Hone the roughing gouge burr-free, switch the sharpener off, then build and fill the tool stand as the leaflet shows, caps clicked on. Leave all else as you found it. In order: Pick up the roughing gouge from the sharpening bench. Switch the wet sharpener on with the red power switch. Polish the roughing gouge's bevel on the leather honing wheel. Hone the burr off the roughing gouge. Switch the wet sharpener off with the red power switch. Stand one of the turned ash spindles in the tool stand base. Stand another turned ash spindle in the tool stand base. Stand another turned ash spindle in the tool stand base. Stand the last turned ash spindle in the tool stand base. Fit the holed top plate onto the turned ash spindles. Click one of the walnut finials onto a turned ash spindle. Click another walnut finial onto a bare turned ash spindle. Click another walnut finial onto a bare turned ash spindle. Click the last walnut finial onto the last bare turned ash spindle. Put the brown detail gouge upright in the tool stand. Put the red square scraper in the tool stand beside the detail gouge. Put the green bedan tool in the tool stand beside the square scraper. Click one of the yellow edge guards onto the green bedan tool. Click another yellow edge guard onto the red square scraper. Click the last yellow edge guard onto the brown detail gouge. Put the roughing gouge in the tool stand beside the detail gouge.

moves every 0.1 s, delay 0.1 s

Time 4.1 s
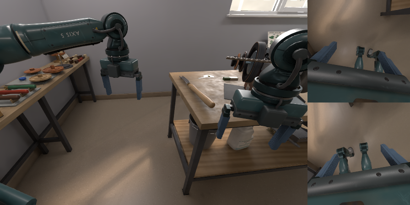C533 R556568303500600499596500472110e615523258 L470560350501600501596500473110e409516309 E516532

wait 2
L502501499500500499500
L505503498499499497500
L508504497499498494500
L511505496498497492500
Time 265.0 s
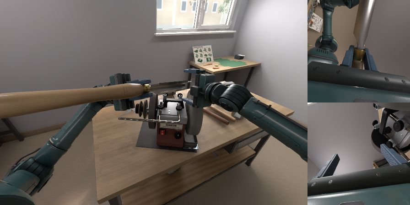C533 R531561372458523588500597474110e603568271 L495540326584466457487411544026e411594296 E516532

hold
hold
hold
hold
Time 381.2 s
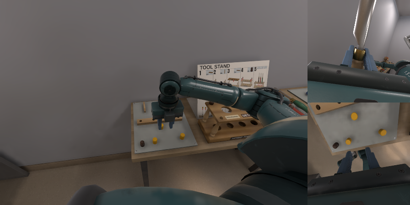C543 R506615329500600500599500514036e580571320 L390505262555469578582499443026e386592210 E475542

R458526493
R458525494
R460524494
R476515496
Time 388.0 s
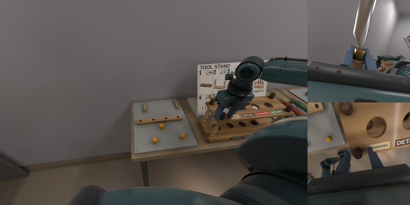C543 R569598333500600500599500515046e621530280 L390505262555469578582499442026e386592210 E475542

R501466494
R500480497
R500494499
hold
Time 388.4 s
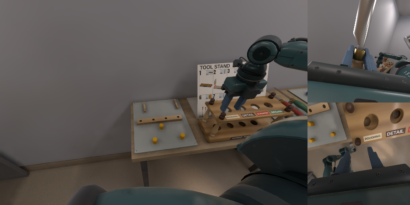C542 R570587332500600500599500515046e622529278 L390505262555469578582499442026e386592210 E475542

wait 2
B500499500
B500497499
B499494498
B498492498
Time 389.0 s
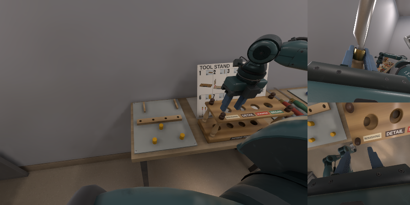C543 R570587332500600500599500515046e622529278 L390505262555469578582499442026e387592210 E475542

B498490498
B498488497
B498486496
B498484496
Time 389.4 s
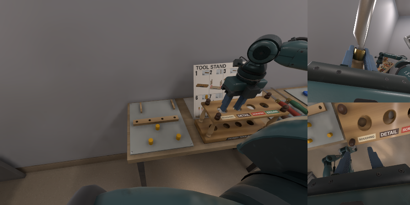C543 R570587332500600500599500515046e623529278 L390505262555469578582499442026e387592211 E475542

B497482496
B497480495
B497478494
B496477494
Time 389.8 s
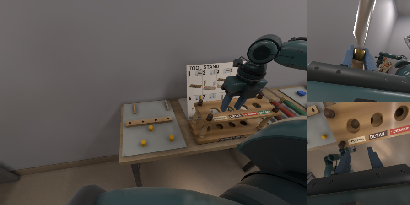C542 R570587332500600500599500515046e623529278 L390505262555469578582499442026e387592211 E475542

B496475494
B496473493
B495471492
B495470492
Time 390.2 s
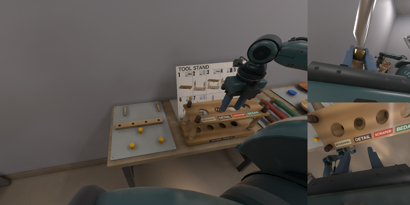C543 R570587332500600500599500515046e624529278 L390505262555469578582499442026e388592211 E475542

B495468492
B495467492
B494466491
B494465491
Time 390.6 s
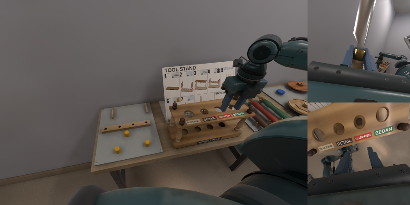C543 R570587332500600500599500515046e624529278 L390505262555469578582499442026e388592211 E475542

B494464491
B494463491
B494463490
B494462490
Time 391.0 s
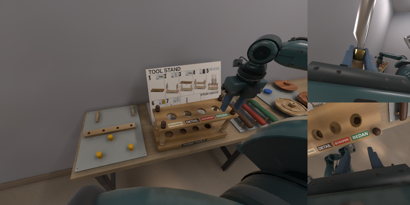C543 R570587332500600500599500515046e624529278 L390505262555469578582499442026e388592211 E475542

B494461490
B494461490
B493461490
B493460490
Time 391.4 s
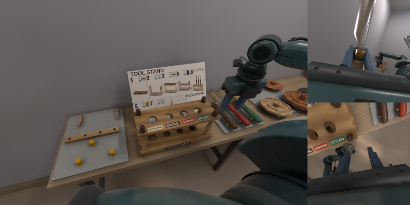C543 R569587332500600500599500515046e624529278 L390505262555469578582499442026e388592211 E475542

B494460490
B494461490
B493462490
B493462490
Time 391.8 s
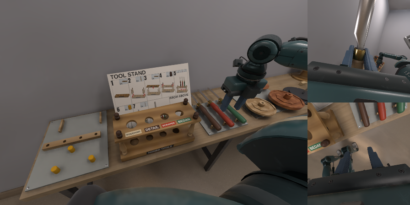C543 R569587332500600500599500515046e624529278 L390505262555469578582499442026e388592211 E475542

B494462490
B494462490
B494464491
B494465491
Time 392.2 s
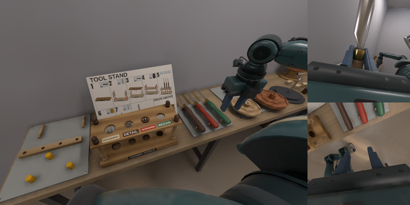C543 R569587332500600500599500515046e624529278 L390505262555469578582499442026e388592211 E475542

B495465491
B495466491
B495468492
B495469492
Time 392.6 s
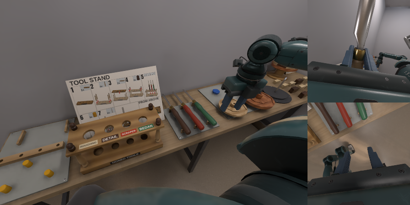C543 R569587332500600500599500515046e623529278 L390505262555469578582499442026e388592211 E475542

B495470492
B495471493
B496473493
B496475494
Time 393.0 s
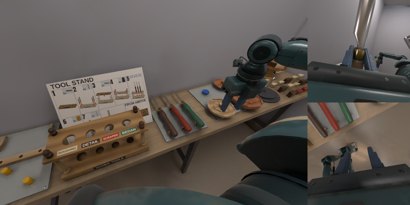C543 R569587332500600500599500515046e623529278 L390505262555469578582499442026e387592211 E475542

B496477494
B496479494
B497481495
B498482496
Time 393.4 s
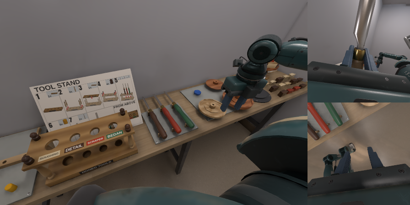C543 R569587332500600500599500515046e623529278 L390505262555469578582499442026e387592211 E475542

B498484496
B498487496
B498489497
B498491498
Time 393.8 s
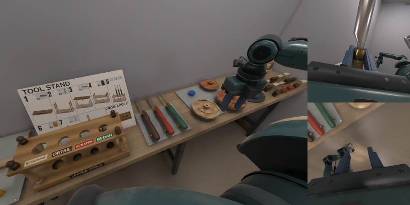C543 R569587332500600500599500515046e622529278 L390505262555469578582499442026e387592210 E475542

B499493498
B499495499
hold
hold
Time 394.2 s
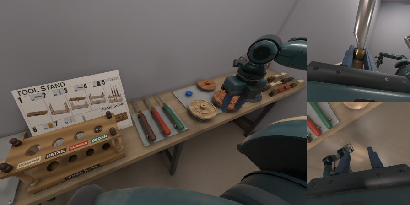C543 R569587332500600500599500515046e622529278 L390505262555469578582499442026e386592210 E475542

hold
hold
hold
R481507508498498500500
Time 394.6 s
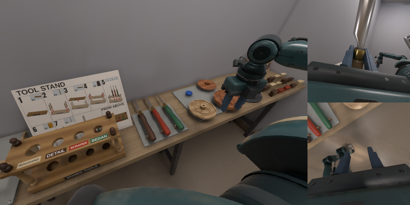C543 R570587332500600500599500515046e622529278 L390505262555469578582499442026e386592210 E475542

R462514516496496500500
R455517520496496500500
R455517520496496501500
R456516519496496501500
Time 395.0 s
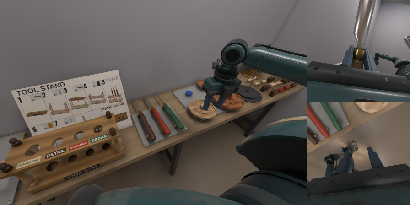C543 R551593339500600494598501521046e612547300 L390505262555469578582499442026e386592210 E475542

R456516519497496500500
R456516519497496500500
R456516519496496501500e459521530
R456516519496496501500e458515527
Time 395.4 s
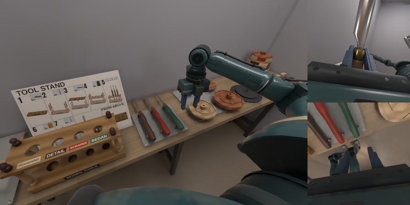C543 R532601348500599487596503527046e594561316 L390505262555469578582499443026e386592210 E475542

R456516519497496501500e459507524
R456516519497496501500e456505522
R457515519497496501500e454506518
R457516519497496501500
